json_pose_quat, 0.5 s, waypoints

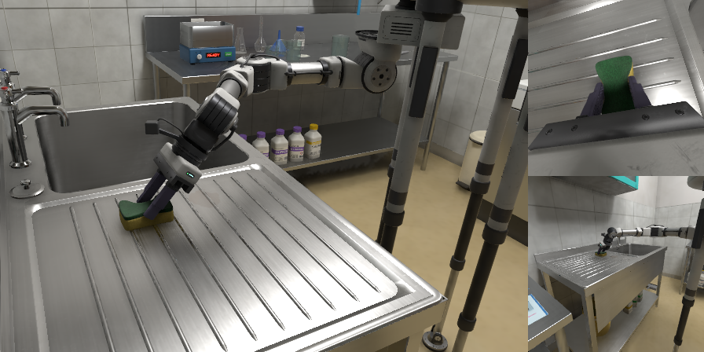R 601 657 924, 47 45 -76, 71 -71 1, 43. Camera 186 1317 1368, 24 -87 -44, -96 -29 4
{"arm": {"position": [0.601, 0.657, 0.924], "rotation": [0.128, -0.866, -0.360, -0.323], "gripper": 0.043}}

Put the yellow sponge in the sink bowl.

{"arm": {"position": [0.587, 0.679, 0.922], "rotation": [0.133, -0.863, -0.363, -0.325], "gripper": 0.041}}
